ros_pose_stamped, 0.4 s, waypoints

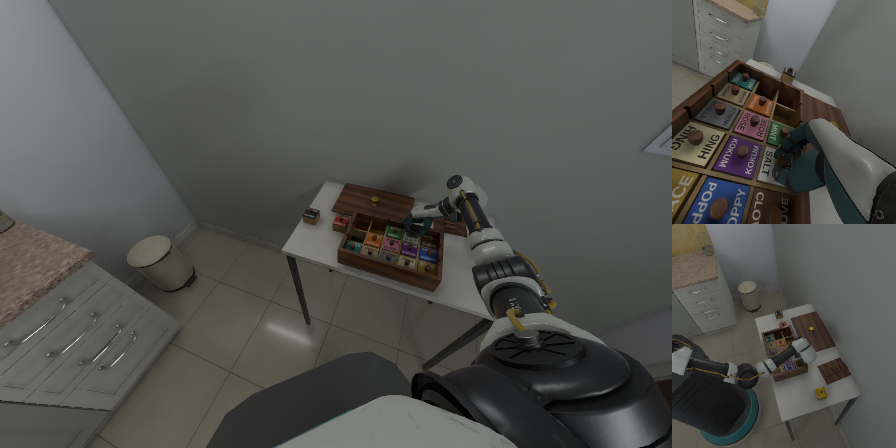R 464 -479 70, -8 19 -98, 78 62 5, 9, tips 16 34 124, 24 57 125, 7 58 125, -10 43 56, -22 42 51. Base. Camera 66 -34 699, 63 -23 -74, -35 -94 0
pose: {position: {x: 0.4643, y: -0.4793, z: 0.0701}, orientation: {x: -0.428, y: -0.898, z: -0.067, w: 0.079}}
gripper: {position: 0.0090}
thumb: {thumb_x: 0.0156, thumb_y: 0.0337, thumb_z: 0.1244}
index: {index_x: 0.0242, index_y: 0.0574, index_z: 0.1255}
middle: {middle_x: 0.0069, middle_y: 0.0581, middle_z: 0.1253}
ring: {ring_x: -0.0099, ring_y: 0.0429, ring_z: 0.0555}
little: {little_x: -0.0220, little_y: 0.0422, little_z: 0.0509}
base: {forward: 0.0000, left: 0.0000, turn_left: 0.000}

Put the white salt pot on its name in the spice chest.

pose: {position: {x: 0.4634, y: -0.4799, z: 0.0701}, orientation: {x: -0.428, y: -0.898, z: -0.067, w: 0.080}}
gripper: {position: 0.0157}
thumb: {thumb_x: 0.0155, thumb_y: 0.0297, thumb_z: 0.1243}
index: {index_x: 0.0245, index_y: 0.0613, index_z: 0.1254}
middle: {middle_x: 0.0066, middle_y: 0.0619, middle_z: 0.1253}
ring: {ring_x: -0.0100, ring_y: 0.0431, ring_z: 0.0552}
little: {little_x: -0.0216, little_y: 0.0422, little_z: 0.0509}
base: {forward: -0.0001, left: 0.0000, turn_left: 0.000}
